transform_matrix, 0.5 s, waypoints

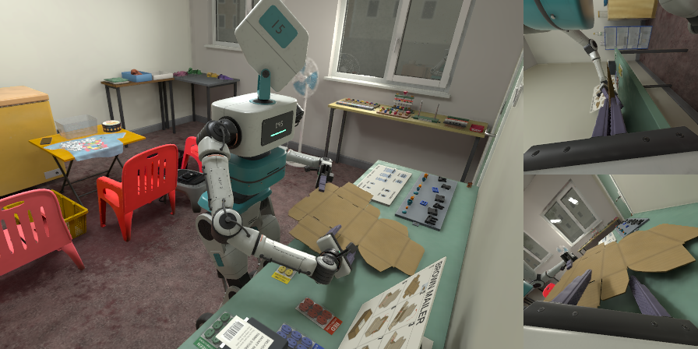R 481 -33 837, -13 96 -23, 70 -7 -71, 90. L 274 179 873, 40 -92 -5, -12 0 -99, 3. Base. Camera 764 -951 1520, -52 73 -44, 80 60 5
right matrix: 0.701 0.700 -0.134 0.481 0.258 -0.074 0.963 -0.033 0.664 -0.710 -0.233 0.837; gripper: 0.090
left matrix: -0.910 -0.122 0.396 0.274 -0.399 0.004 -0.917 0.179 0.110 -0.993 -0.052 0.873; gripper: 0.003
base: 0.000 0.000 0.000

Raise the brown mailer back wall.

right matrix: 0.685 0.706 -0.180 0.480 0.296 -0.044 0.954 0.004 0.666 -0.707 -0.239 0.837
left matrix: -0.827 -0.439 0.352 0.278 -0.393 0.003 -0.920 0.180 0.403 -0.898 -0.175 0.869; gripper: 0.000
